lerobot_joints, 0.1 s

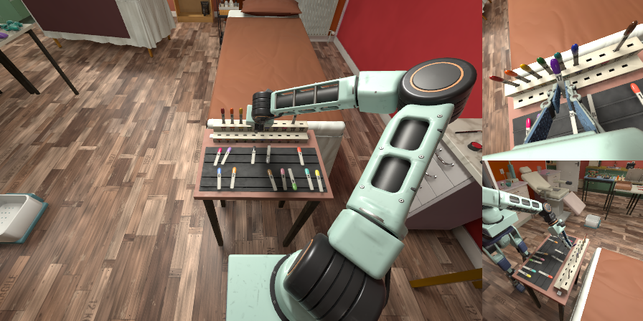R joints 42 64 70 115 65 -54 92, 633 69 129, 60 -1 -80, -8 -100 -4, 13. Torso joints 438. Base. Camera -6 135 713, 61 0 -80, 0 -100 0
{"j1.pos": 41.9, "j2.pos": 64.2, "j3.pos": 70.0, "j4.pos": 114.7, "j5.pos": 64.8, "j6.pos": -53.7, "j7.pos": 92.4, "grip.pos": 9, "t1.pos": 437.5, "forward.pos": 0.0, "left.pos": 0.0, "turn_left.pos": 0.0}

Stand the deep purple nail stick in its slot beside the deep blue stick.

{"j1.pos": 48.0, "j2.pos": 66.2, "j3.pos": 68.2, "j4.pos": 119.1, "j5.pos": 47.2, "j6.pos": -52.0, "j7.pos": 99.4, "grip.pos": 6, "t1.pos": 437.9, "forward.pos": 0.1, "left.pos": 0.0, "turn_left.pos": 0.0}
